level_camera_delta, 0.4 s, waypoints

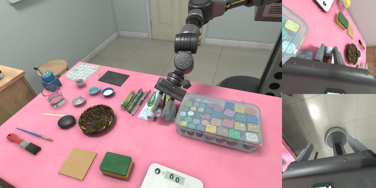R 340 269 1241, 0 100 0, 42 0 91, 110. L 10 516 468, -54 62 -56, -82 -52 21, 29. Camera 581, -7 66 74, 99 11 0

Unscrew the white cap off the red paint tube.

R500500500 L504526495513493473471
